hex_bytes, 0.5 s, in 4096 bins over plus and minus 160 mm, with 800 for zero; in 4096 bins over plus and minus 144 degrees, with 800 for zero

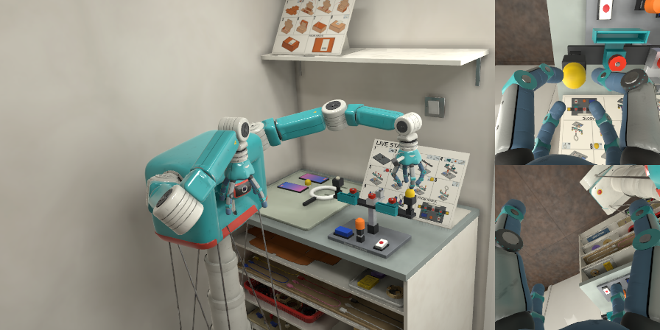R -77 574 1293, 0 100 0, 53 0 85, 126, tips 0 -73 123, 72 0 123, 0 72 123, -72 0 123. L 491 703 1592, 1 100 0, -100 1 2, 45, tips 0 29 123, 29 0 123, 0 -29 123, -29 0 123. Base. Camera 961, -4 34 94, 99 11 0

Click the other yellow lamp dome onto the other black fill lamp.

80080080080080080000080080080080080080080080080080080080036695782C87079D884A51800800800800800800800800800800800800800800800
